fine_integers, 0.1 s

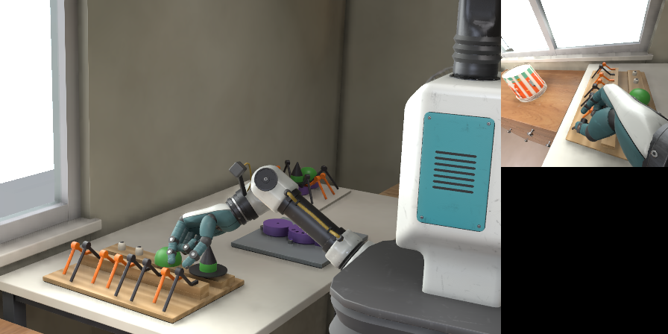R 530 -107 103, 8 71 -70, 99 -11 0, 9, tips 15 30 125, 15 63 126, 6 44 74, -10 40 66, -22 39 59. Base. Camera -240 1175 663, 43 -87 -24, -89 -45 3
53038,-10716,10287,-18676,-16646,-7782,905,1515,2954,12458,1517,6327,12560,610,4390,7422,-1008,3994,6577,-2169,3932,5941,0,0,0

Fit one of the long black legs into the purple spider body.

53018,-10854,9031,-18679,-16635,-7763,925,1532,2953,12464,1496,6386,12569,602,4351,7386,-1010,3996,6585,-2145,3933,5951,1,-8,1
